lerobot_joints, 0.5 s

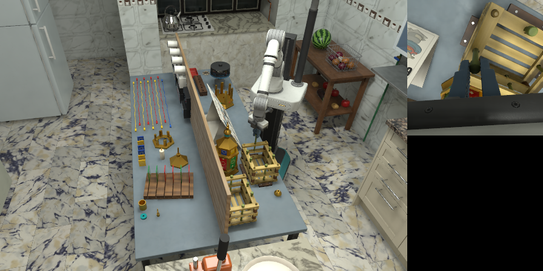R joints -7 36 103 0 43 30, 583 68 195, -3 0 -100, 39 92 -2, 13. Torso joints 600. Base. Camera 1992 410 1369, -69 -34 -64, -44 90 0
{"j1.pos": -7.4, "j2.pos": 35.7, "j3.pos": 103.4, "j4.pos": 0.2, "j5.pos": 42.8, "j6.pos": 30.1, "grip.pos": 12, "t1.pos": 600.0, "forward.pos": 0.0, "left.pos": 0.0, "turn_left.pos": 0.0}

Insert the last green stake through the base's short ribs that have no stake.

{"j1.pos": -7.4, "j2.pos": 41.1, "j3.pos": 104.1, "j4.pos": 0.2, "j5.pos": 36.6, "j6.pos": 30.1, "grip.pos": 7, "t1.pos": 600.1, "forward.pos": -0.3, "left.pos": 0.0, "turn_left.pos": 0.0}
